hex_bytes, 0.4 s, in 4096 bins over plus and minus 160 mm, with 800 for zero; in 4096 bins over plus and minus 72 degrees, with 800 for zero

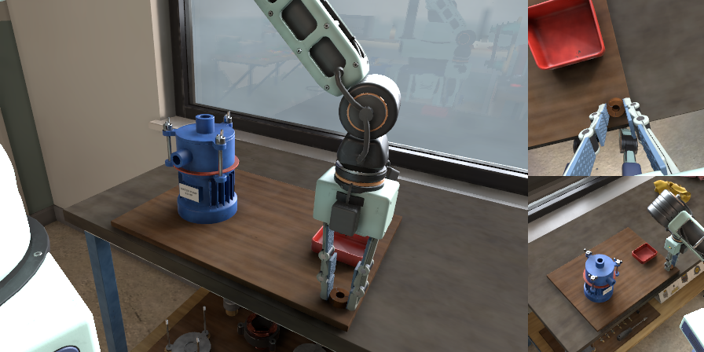R 130 387 432, 0 100 0, 86 0 -50, 29. Base. Camera 423, 2 42 91, 100 -4 0

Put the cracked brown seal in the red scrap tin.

81C7FB782800800800DE3800800800
